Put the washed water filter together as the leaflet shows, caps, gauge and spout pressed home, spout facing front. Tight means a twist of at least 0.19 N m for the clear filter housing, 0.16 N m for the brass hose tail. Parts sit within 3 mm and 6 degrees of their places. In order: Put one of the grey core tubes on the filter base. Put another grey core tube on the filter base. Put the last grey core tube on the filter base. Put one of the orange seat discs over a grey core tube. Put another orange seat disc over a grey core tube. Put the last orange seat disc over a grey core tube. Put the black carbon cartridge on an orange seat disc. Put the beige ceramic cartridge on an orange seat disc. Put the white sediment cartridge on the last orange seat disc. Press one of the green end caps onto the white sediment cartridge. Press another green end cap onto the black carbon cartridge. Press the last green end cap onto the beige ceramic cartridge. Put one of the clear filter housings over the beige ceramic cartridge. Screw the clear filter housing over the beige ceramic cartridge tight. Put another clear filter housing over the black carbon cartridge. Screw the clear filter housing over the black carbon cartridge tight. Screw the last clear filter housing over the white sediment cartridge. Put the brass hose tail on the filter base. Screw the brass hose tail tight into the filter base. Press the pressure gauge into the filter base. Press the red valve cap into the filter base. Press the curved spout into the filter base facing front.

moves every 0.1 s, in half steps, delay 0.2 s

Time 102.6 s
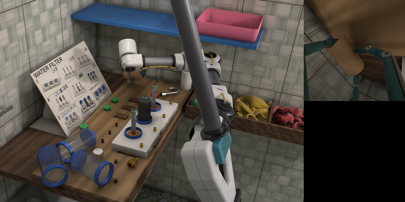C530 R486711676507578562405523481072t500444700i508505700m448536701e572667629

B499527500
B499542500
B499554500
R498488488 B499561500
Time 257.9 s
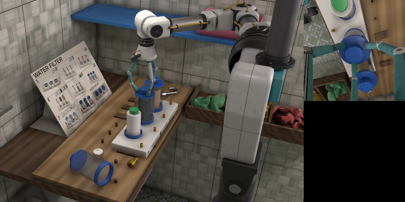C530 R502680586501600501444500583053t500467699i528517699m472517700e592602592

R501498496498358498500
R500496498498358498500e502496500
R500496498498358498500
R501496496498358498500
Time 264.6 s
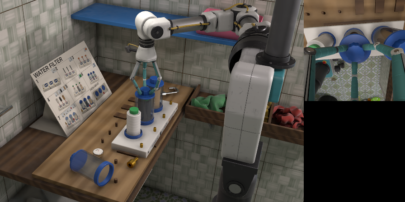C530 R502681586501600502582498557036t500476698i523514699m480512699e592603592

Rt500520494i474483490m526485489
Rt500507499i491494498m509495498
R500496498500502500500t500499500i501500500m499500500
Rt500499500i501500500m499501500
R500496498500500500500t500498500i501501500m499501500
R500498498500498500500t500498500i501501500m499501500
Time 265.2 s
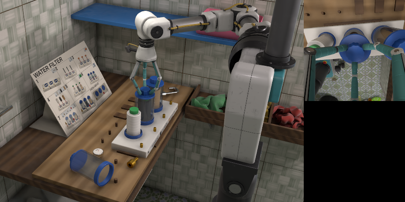C530 R502681586501600501583498556040t500475699i525515699m479513699e592603592

R503498496500490500500t500495500i504502500m495503500
R503498496500452500500t500495500m493503500
R503498496498410498500i502501500m495502500
R503496496498380498500t500498501m498500500
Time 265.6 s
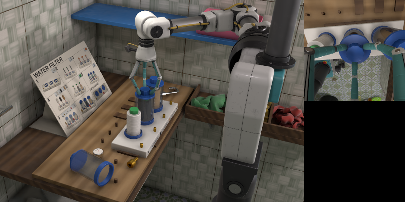C530 R502681586501600501581498559048t500470699i527516699m475516700e592603592

R501498496498368498500e504494501
R501498496498364498500
R500496498498362498500
R500496498498362498500
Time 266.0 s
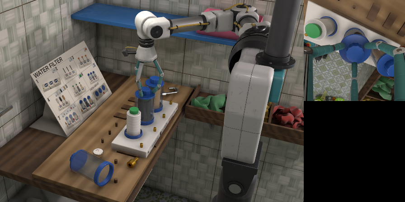C530 R502681586501600501527498596053t500467700i528517699m471517700e592602592

R500498498498362498500
R503498496498362498500
R503498496498370498500
R501496496498408500500
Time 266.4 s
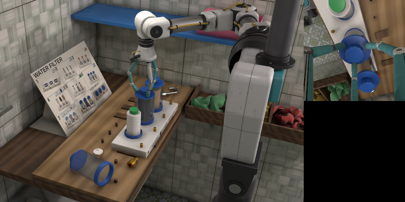C530 R502681586502600501448500586053t500467700i528517699m471517700e592602592

R500496498500452500500
R500496498500484500500
hold
hold
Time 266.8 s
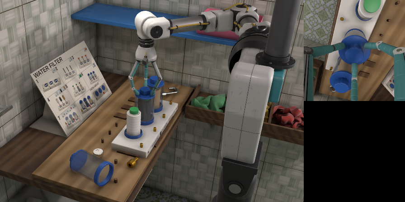C530 R502681586501600501414501550053t500467700i528517699m471517700e592602592

hold
Rt500505500i496497500m504497500
hold
Rt500505500i496497500m504497500
Rt500505500i496497500m505498500
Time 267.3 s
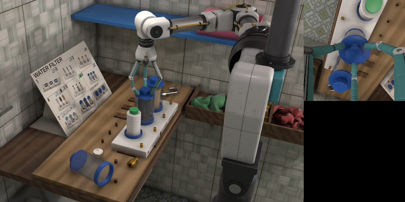C530 R502681586502600501413501550048t500470700i526515699m473515700e592602592

Rt500505500i496498500m505498500
Rt500501500i496498500m501500500
Rt500506498i492496498m508495498
Rt500517494i480488492m522487492
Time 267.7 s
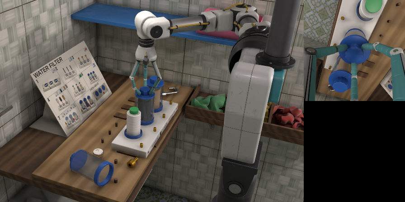C530 R502681586502600501413501550037t500476699i522512699m477513699e592602592

Rt500521493i475486490m527485490
hold
R501496496500520500500t500519494
R501496496502558500500
R501496496502592502500t500520494i474486491m527484490e502494500
R500496498502612502500t500518494i476487491m525484490
R500496498502618502500
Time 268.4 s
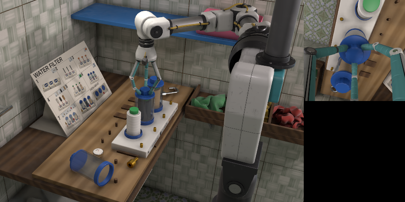C530 R502681586502600501424500565037t500477699i522512699m477514699e592603592

R500496498502620502500t500518495
R503496496502612502500
R503496496502598502500
R503496496502586502500
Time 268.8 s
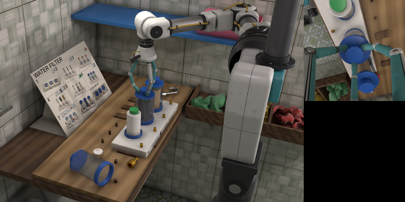C530 R502681586501600501482499598037t500477699i522512699m477513699e592602592

R503496496502580500500t500519494i473487490m526483490
R503496496502578500500t500522493i468486488m529481488
R503496496502578500500t500525492i464485486m530478487
R503496496502578502500t500526491i461485484m531475485
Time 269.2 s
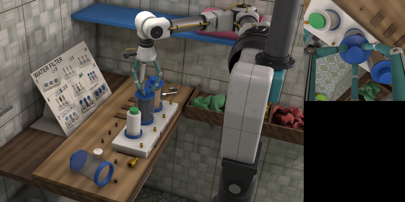C530 R502681586501600501533498595037t500477698i524511699m479515699e592603592

R503496496502578502500i460487484m529473485
R502496498500564502500i459490485m527471486e502492500
R503496496500498500500i458493484m525470486
hold
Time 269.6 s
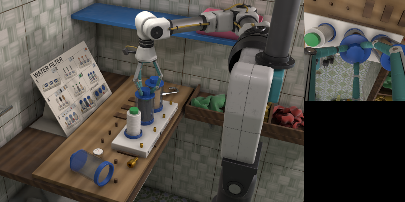C530 R502681586501600501570498571036t500477698i526507699m482517699e593603592

Ri456495485m524468486
R503496496
hold
R503496496500500500500
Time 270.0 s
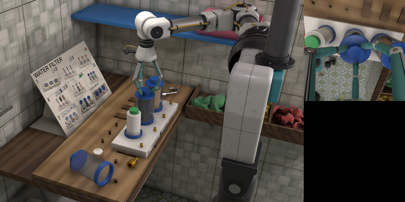C530 R501681586501600501565498576036t500477698i524510699m480515699e593602592

hold
Ri458492484m527469485
hold
hold
R503496496500500500500t501525492i458491484m527468485
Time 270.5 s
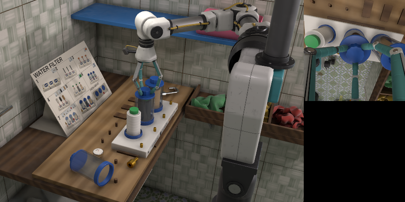C530 R501681586501600501565499576036t500477698i523512699m479515699e592602592

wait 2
Rt501525492i457492484m527468485
Rt500515496i475492492m519483493
R503496494500506500500t500503499i495499499m503497499
Rt500499500i501500500m499500500
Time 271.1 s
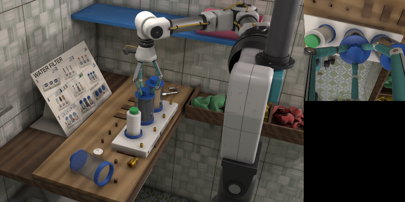C530 R501681586501600501564499577037t500477698i523512699m479515699e592602592

Rt500499500i500502500m498500500
R503498496502500500500t500498500i500502500m498500500
Rt500498500i500502500m498500500
R503492496500498500500t500492500i504505500m494502500
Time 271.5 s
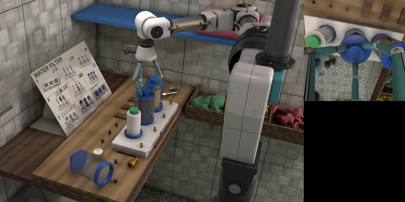C530 R502681586501600501566499575042t500475699i526512700m477516699e593602592

R501474496t500490501i508507500m492503500
R492460489498496498500t500491501i506505500m493502500
R475460476499492496500m496501500
R452474455495486493500
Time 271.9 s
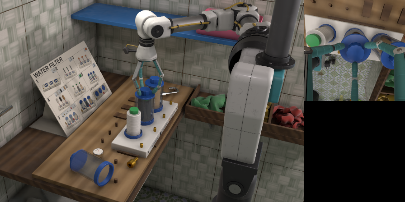C530 R502678586501600501565499576060t500464699i533519700m469519699e592601592

R427492431493482491500
R407506414490478488500
R399518402490476488500
R398526398488474488500e362530478
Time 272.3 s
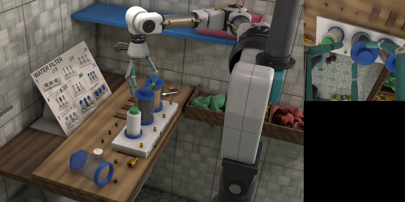C530 R491676576506600498557499582062t500463700i533519700m468519699e577605592

R400532396487474490500e367526471
R402536397487474490500
R404538397487474490500
R404540397487474492500
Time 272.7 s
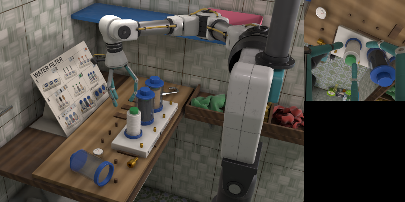C530 R474681559514599492544501590062t500463700i533519700m468519699e553610587

R406542395485474492500
R406544395485474492500
R408544394485474492500
R410544394485476494500e385526404
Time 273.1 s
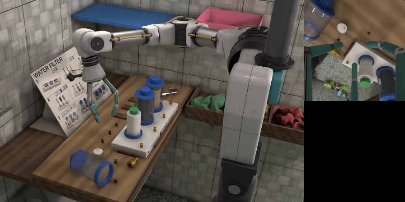C530 R458689541522597486530507595062t500463700i533519700m468519699e531616576

R414542397485476494500e394520398
R423538406484478496500e404518397
R437530422488482496500e424512408
R456520443492488499500
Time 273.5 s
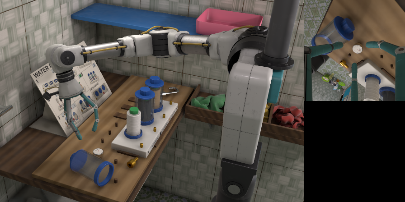C530 R443696523529594481516515597062t500463700i533519700m468519699e512619558

R476508468
hold
hold
hold
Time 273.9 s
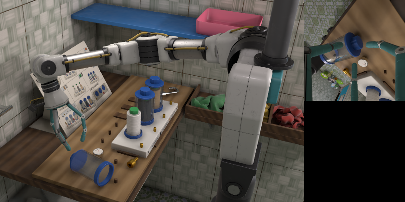C530 R438699516531593479511519598062t500463700i533519700m468519699e505620550

hold
R502516498500502500500
R502536498
R504560499
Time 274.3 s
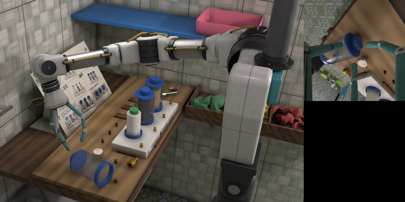C530 R438699516530593479511519598062t500463700i533519700m468519699e506621550

R503572496502502500500
R503570496
R503558496
R500536498
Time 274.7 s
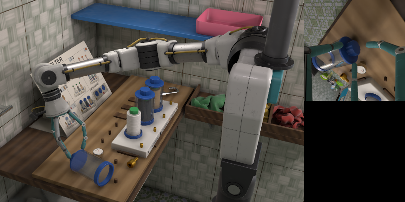C530 R438711516531593478513518597062t500463700i533519700m468519699e505626547

R502516498500500500500
hold
R502498498
hold
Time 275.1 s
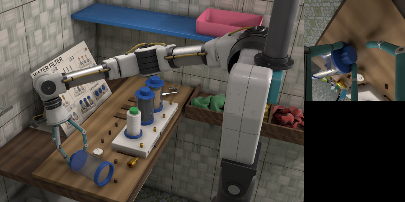C530 R438715516531593478513518597062t500463700i533519700m468519699e505628545

hold
Rt500506501m505497501
hold
Rt500506500m505497500
Rt500507500m506496500
Rt500507500m506496500
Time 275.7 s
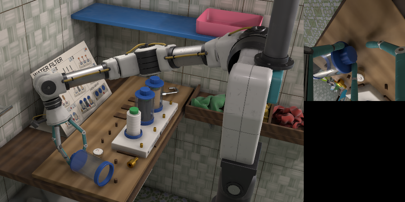C530 R438716516531593478513518597055t500468700i533519700m472516700e505628545

Rt500508499m506496500
Rm506495499
R500498498
Rt500505499m507493498
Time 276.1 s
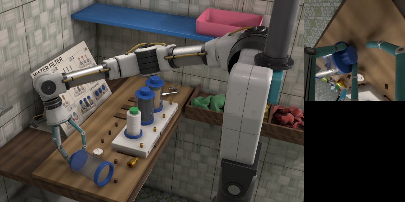C530 R438715516531593478513518597051t500472701i533519700m474517701e505628545

hold
hold
R507472495503500505500
R511444492507500509500
R514416490508500513500e528464559
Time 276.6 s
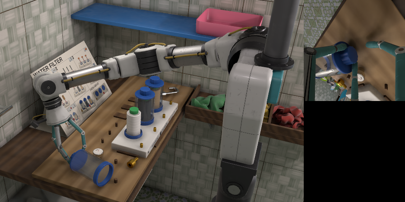C530 R438715516531593478513518597051t500472700i533519700m474517701e506628546

R511406492510500516500e522458554
R505410495510500516500e518458543
R500418498510500514500e513464532
R500428498510500514500e514468528
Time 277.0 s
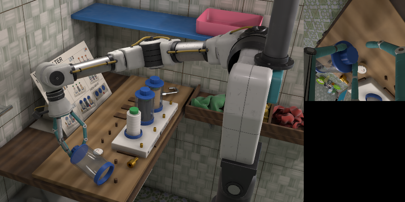C530 R439703516523596483511514598051t500472701i533519700m474517701e510622555

R503434494512500514500
R518450484510500514500
R534462475508500511500
R547476466507500509500
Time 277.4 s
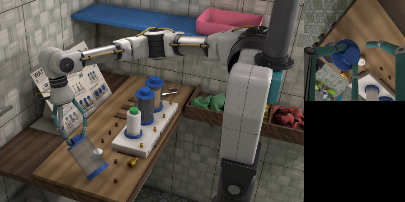C530 R438691516514598490510509599051t500472701i533519700m475517701e513617560

R550482461507500509500
R552488459507500509500
R552492459507500509500
R554496461505500507500
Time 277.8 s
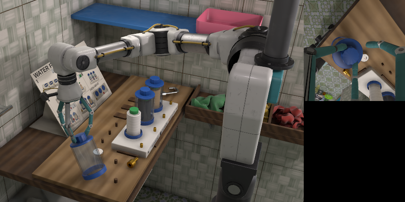C530 R445687511508600495510505599051t500472701i533519700m475517701e518617565

R552500461505500507500
R550504463505500507500e516506512
R546506464505500507500e515506510
R532504474e509506505
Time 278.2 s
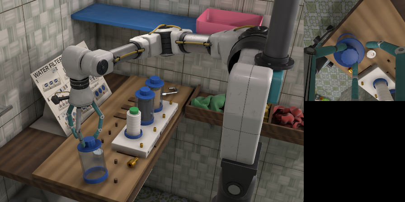C530 R454687505503600498510502600051t500472701i533519700m475517701e521619567

Re504500503
hold
hold
hold
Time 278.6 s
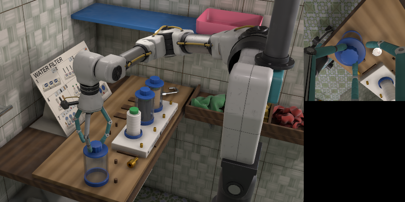C530 R458688502500600500510500600051t500472701i533519700m475517701e521619568

hold
R500498498
R500500498
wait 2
R502500498502502500500t500502499m503496499
Rt500501500m500500501
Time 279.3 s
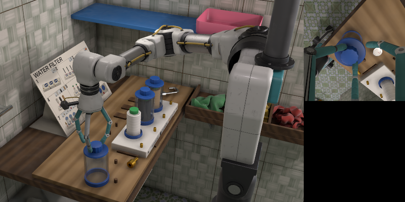C530 R458688502500600500510500600051t500472701i533519700m475517701e521619568

Rt500499500i501501500m499501500
Rt500499500i502501500m498501500
Rt500498500i503502500m498501499
Rt500497500i503502500m497501500
Rt500490499i506503500m493503499
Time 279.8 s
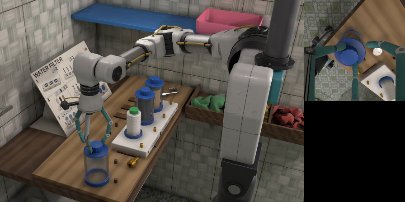C530 R458689502500600500511499599055t500470700i534520700m473518701e521619568

Rt500492499i503502500m495501499
Rt500496499i501500500m497500499
R505498495500484500500t500504500i494496500m502497500
R511498492500454500500t500501500i498499500m502498500
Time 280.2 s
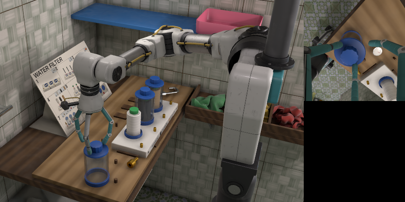C530 R459689502500600500511500599068t500461700i539522700m467520700e521619568

R516498488500430500500t500508498i490494498m511493497
R520498487500418502500t500501500i498499500m501499500
R516498490500430500500i496498500
R511498494500456500500
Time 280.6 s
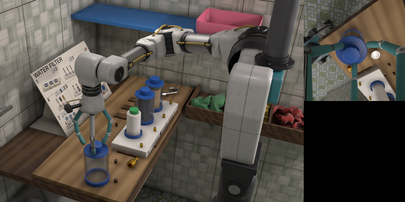C530 R461689500500600500478500598052t500468698i531518699m475515698e522618568

hold
hold
hold
hold
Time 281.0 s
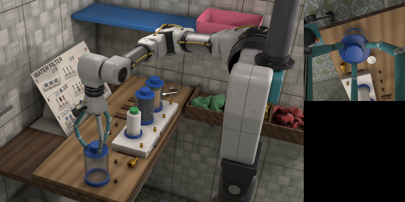C530 R462689500500600500459500591056t500465700i530518699m470517700e522618569

Rt500505500i496498500m505497500
hold
Rt500505500i496498500m505497500
Rt500505500i496498500m505497500
Rt500505500i496498500m505497500
Rt500505500i496497500m505497500
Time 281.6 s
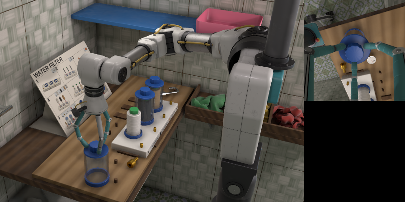C530 R462689500500600500460500591045t500471700i526515699m476514700e522618569

Rt500500499i496497500m501500499
Rt500506498i494496498m508495497
Rt500516495i481489493m521488492
Rt500525492i471483488m531482487
R502484498500496500500t500529491i466481486m535479485
R502462498500490500500t500528491
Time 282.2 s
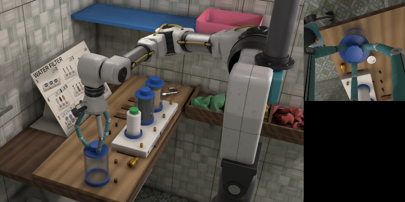C530 R462689500500600500460500592037t500475699i522513699m479512699e522618569

R505434509500474500500t500527491i467480486
R513416522500450500500t500519494i476484491m526484490
R523408538500428500500t500521494i474483490m528483489e531440537
R529406553500416500500t500524493i470481488m532481487e542436543
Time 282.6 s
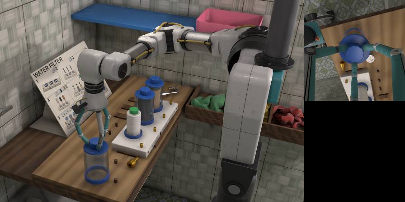C530 R462683501500600500452500588036t500476698i522514699m479512699e523613570

R533412563500414500500t500527491i467479486m535479485
R536418570500412500500
R540426574500412500500m534479485
R541432579502412500500
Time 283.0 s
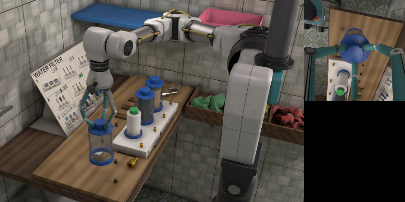C530 R467668510499600500417500556036t500476698i522514699m480512699e531604578

R543436581502412500500
R544440583502412498500
R546446586500410498500
R546452588500410498500
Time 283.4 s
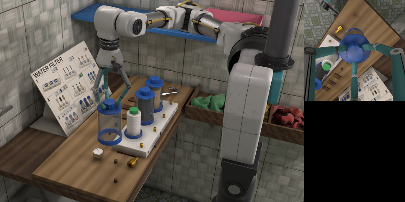C530 R474657524499600500400499507036t500476698i522513699m480512699e544599585

R547458592500410500500
R549464594502412500500e595484526
R551472594502412500500
R549482592502414500500
